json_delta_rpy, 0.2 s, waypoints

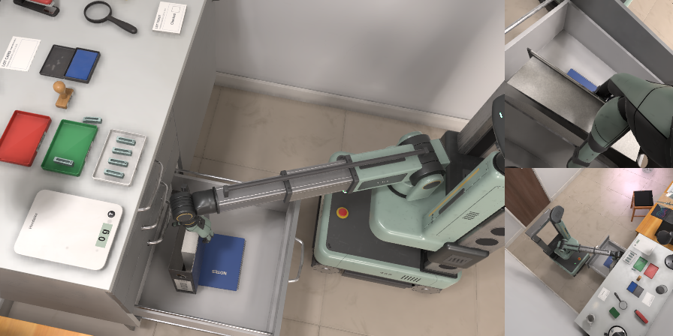R 748 313 473, 44 2 -90, -90 -5 -44, 96, tips 15 -11 123, 21 102 126, 4 103 125, -13 104 122. Camera 527 836 2037, 3 -45 -89, -98 -19 6

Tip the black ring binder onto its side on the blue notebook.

{"arm": {"position": {"x": 0.0, "y": 0.3, "z": -1.0}, "rotation": {"roll": 0.1, "pitch": 0.0, "yaw": 0.0}, "thumb": {"thumb_x": 1.0, "thumb_y": 1.8, "thumb_z": 0.9}, "index": {"index_x": 0.0, "index_y": 1.6, "index_z": 0.2}, "middle": {"middle_x": 0.0, "middle_y": -0.2, "middle_z": 0.0}, "ring": {"ring_x": 0.0, "ring_y": -0.2, "ring_z": 0.0}}}
